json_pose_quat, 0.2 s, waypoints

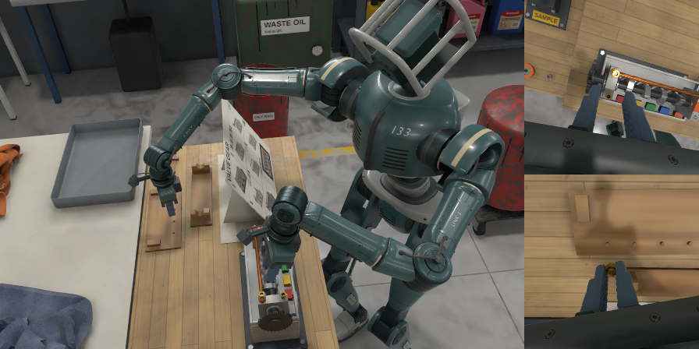R 548 -410 106, 0 0 -100, -35 -94 0, 12. L 545 70 295, 20 -13 -97, -51 -86 1, 29. Base. Camera 968 645 1257, -43 -59 -68, -78 63 -5
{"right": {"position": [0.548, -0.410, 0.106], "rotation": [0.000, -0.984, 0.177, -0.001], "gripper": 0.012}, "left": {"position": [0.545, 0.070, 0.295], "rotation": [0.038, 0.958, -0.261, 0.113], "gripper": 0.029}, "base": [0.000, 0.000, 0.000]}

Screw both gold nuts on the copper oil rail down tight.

{"right": {"position": [0.540, -0.391, 0.155], "rotation": [0.000, -0.995, 0.100, 0.002], "gripper": 0.000}, "left": {"position": [0.552, 0.056, 0.251], "rotation": [0.022, 0.958, -0.281, 0.047]}}
